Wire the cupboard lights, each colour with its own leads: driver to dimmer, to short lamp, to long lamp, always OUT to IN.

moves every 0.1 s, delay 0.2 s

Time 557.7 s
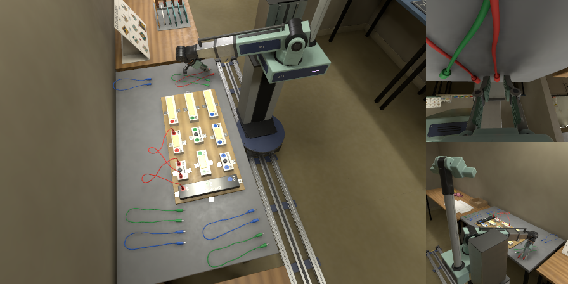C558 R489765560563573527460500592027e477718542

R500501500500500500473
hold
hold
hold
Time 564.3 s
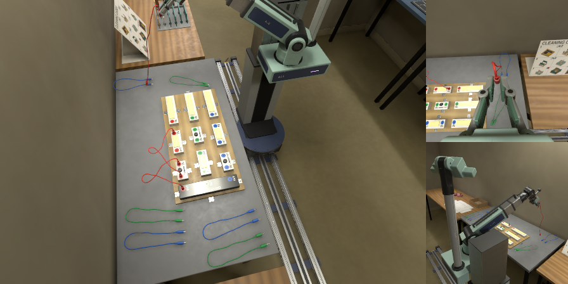C558 R440651529429569486480500598012e502624536

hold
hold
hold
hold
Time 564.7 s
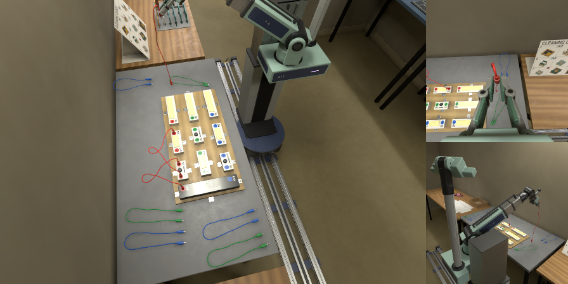C558 R440651529429569486480500598012e502624536

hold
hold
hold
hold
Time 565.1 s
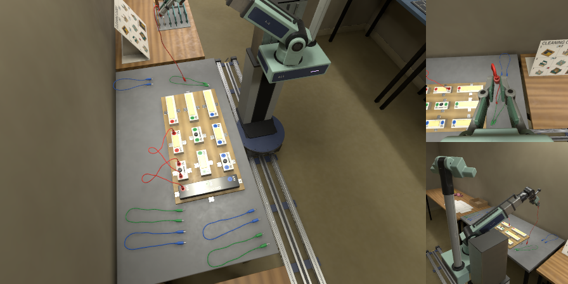C558 R440651529429569486480500598012e502624536

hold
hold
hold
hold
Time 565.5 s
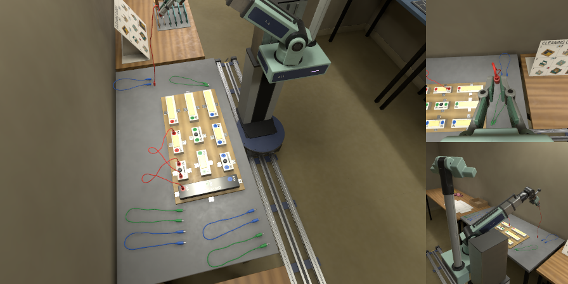C558 R440651529429569486480500598012e502624536

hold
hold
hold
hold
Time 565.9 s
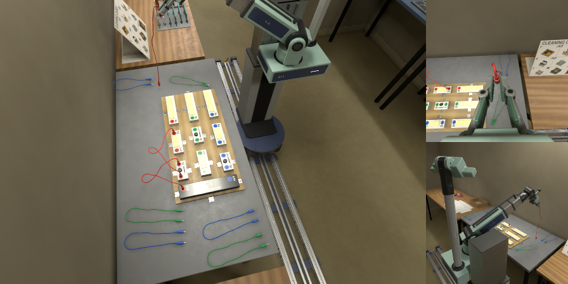C558 R440651529429569486480500598012e502624536

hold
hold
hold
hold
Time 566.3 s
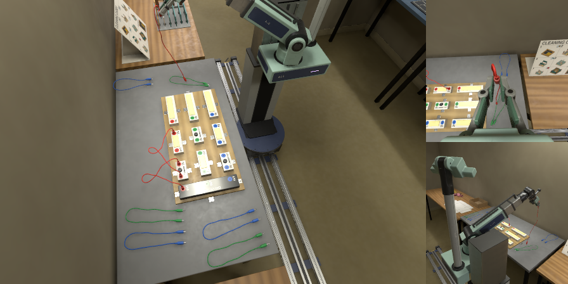C558 R440651529429569486480500598012e502624536

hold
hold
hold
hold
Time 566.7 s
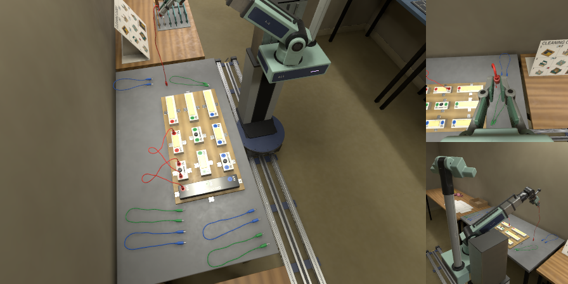C558 R440651529429569486480500598012e502624536

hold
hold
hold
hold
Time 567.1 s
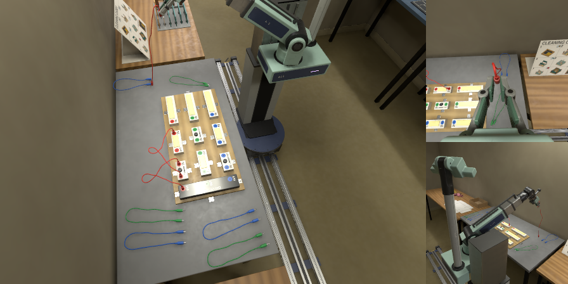C558 R440651529429569486480500598012e502624536

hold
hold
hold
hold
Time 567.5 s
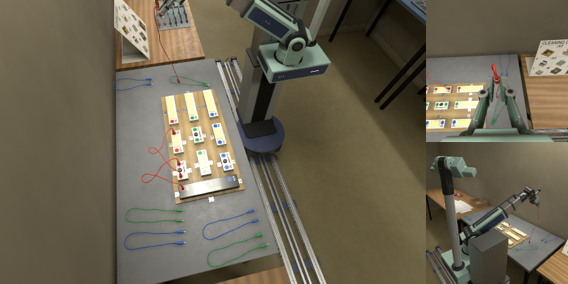C558 R440651529429569486480500598012e502624536

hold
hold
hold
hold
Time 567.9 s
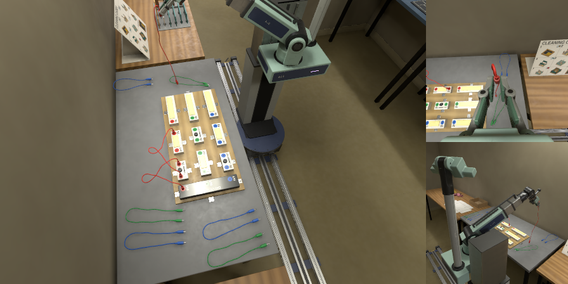C558 R440651529429569486480500598012e502624536

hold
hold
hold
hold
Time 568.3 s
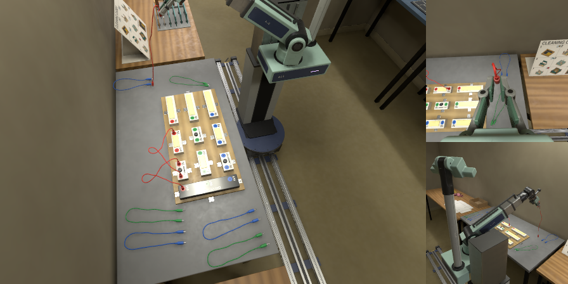C558 R440651529429569486480500598012e502624536

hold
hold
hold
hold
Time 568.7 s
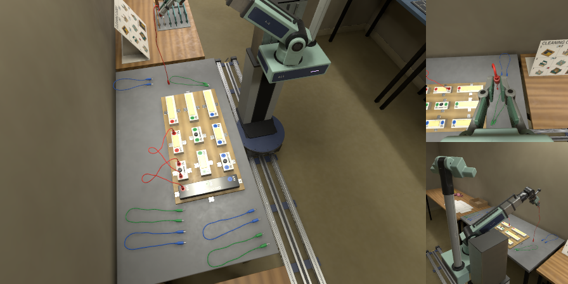C558 R440651529429569486480500598012e502624536

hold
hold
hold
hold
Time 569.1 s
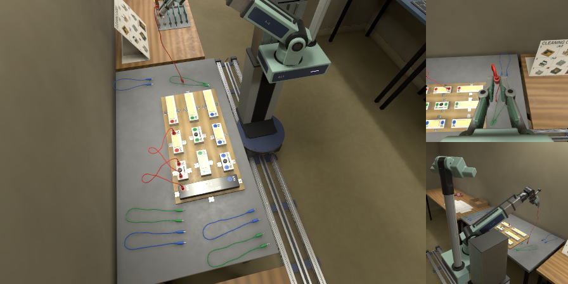C558 R440651529429569486480500598012e502624536

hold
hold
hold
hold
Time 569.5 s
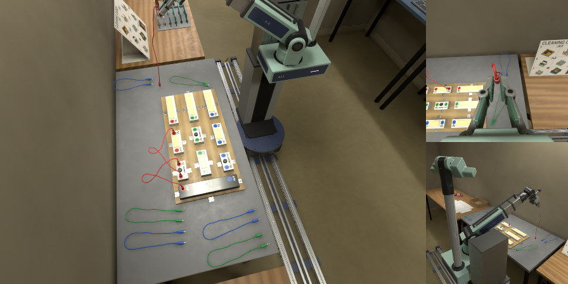C558 R440651529429569486480500598012e502624536

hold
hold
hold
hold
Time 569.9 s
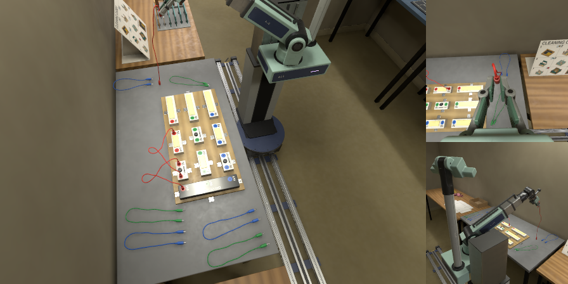C558 R440651529429569486480500598012e502624536

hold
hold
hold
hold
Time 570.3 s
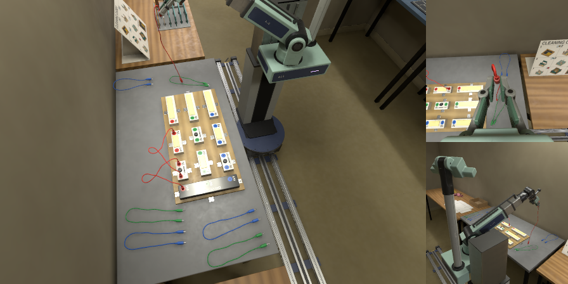C558 R440651529429569486480500598012e502624536

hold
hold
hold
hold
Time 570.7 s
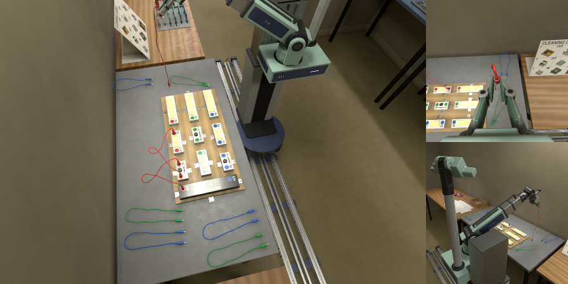C558 R440651529429569486480500598012e502624536

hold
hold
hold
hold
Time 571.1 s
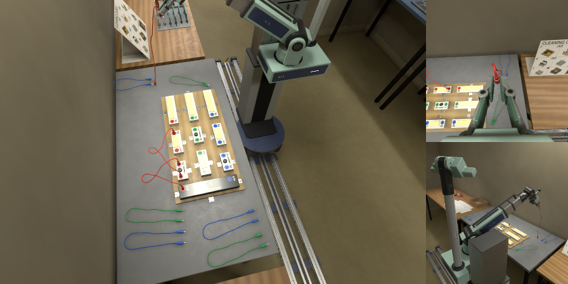C558 R440651529429569486480500598012e502624536

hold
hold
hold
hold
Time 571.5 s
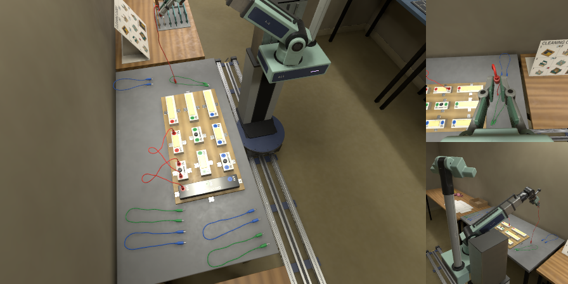C558 R440651529429569486480500598012e502624536

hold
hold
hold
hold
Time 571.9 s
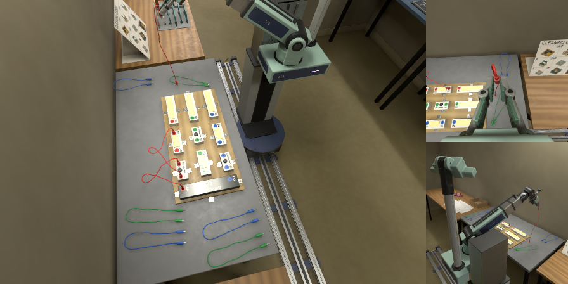C558 R440651529429569486480500598012e502624536

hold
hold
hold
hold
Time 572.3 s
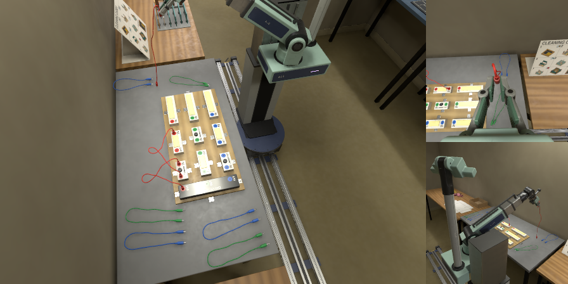C558 R440651529429569486480500598012e502624536

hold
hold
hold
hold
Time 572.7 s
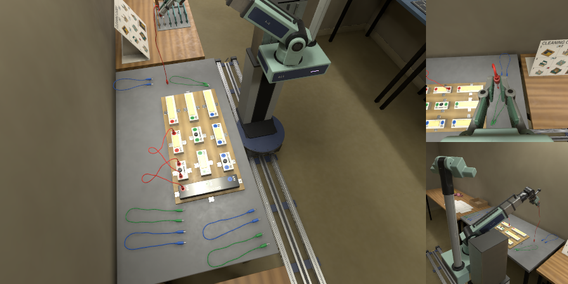C558 R440651529429569486480500598012e502624536

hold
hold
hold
R500502499
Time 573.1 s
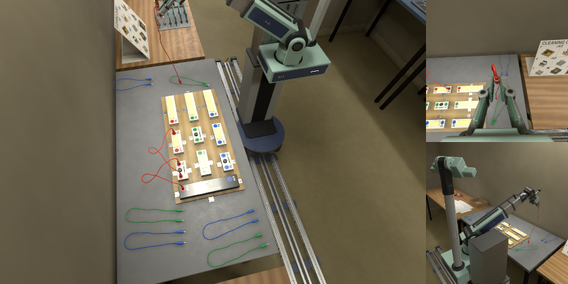C558 R440651529429569486480500598012e502624536

R501514497
R502530493
R504547485
R506559476
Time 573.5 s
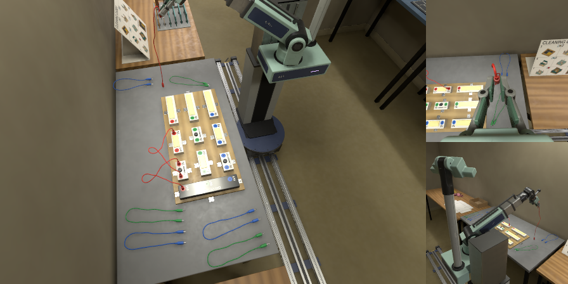C558 R440654528429569486480500598012e502627535

R508564466
R510565460
R511563456
R512562453
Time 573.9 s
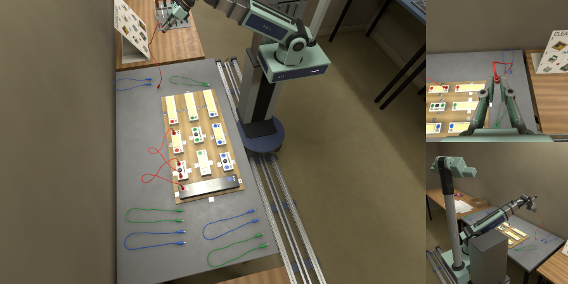C558 R442673520429569486481500598012e505643528

R512560451
R513558449
R513557448
R513556447
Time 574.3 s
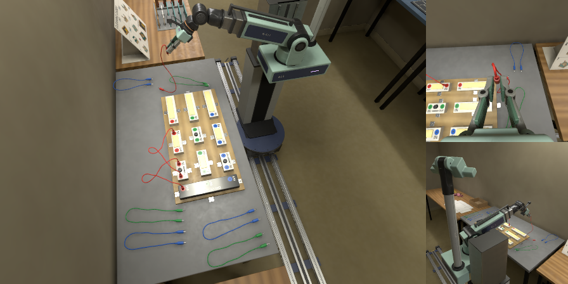C558 R445692505429569486481500598012e509659516

R513556446
R513555446
R514554445
R514554445
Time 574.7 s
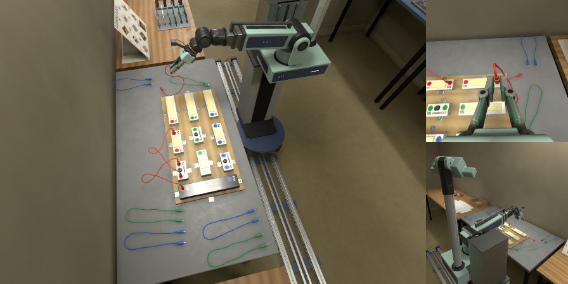C558 R449710488429569486481500598012e513673502

R514554444
R514554444
R514554444
R513554446
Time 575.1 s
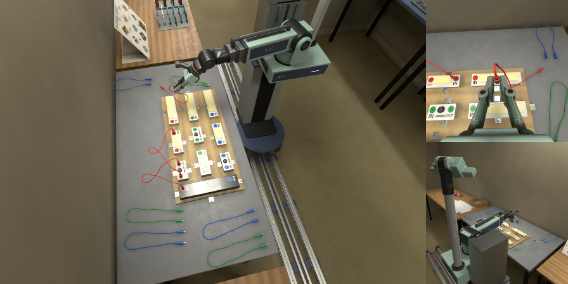C558 R453729468429569486481500598012e516687488

R511550453
R507545462
R494534474
R480523483
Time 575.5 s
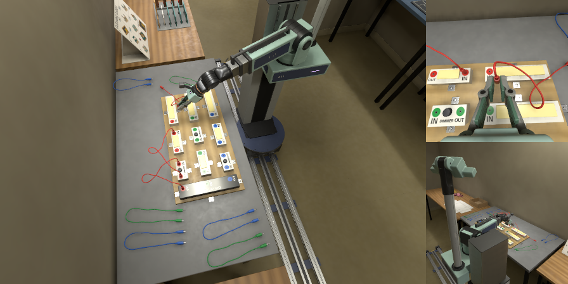C558 R456743455429569486481500598012e517700476

R469513488
R465506490
R473503493500499500500
hold
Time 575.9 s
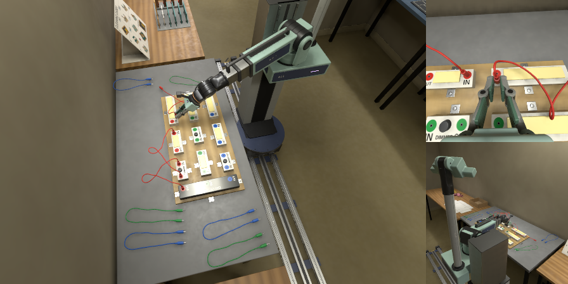C558 R448749450429569486480500598012e510705471

hold
hold
hold
R500503501
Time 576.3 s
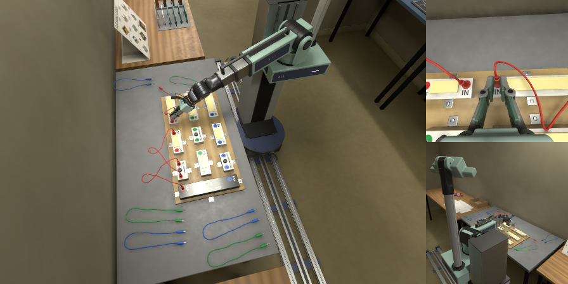C558 R444749449429569485480500598012e506705470

R500505501
R500507500
R500507500
R500507500
R500506500
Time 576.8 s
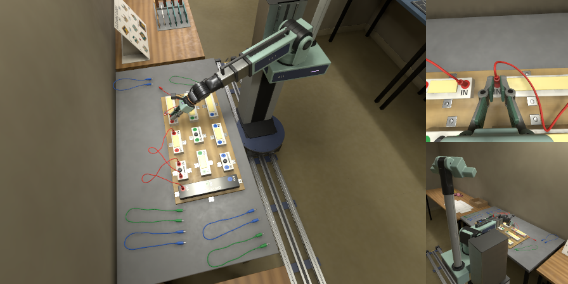C558 R444751450429569485480500598012e506707470

hold
hold
R500501500
hold
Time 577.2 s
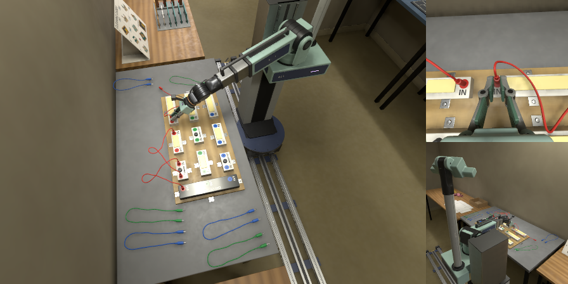C558 R444752450429569485480500598012e506708470

hold
R500504500
R500507500
R500510500
R500512500
R500512500
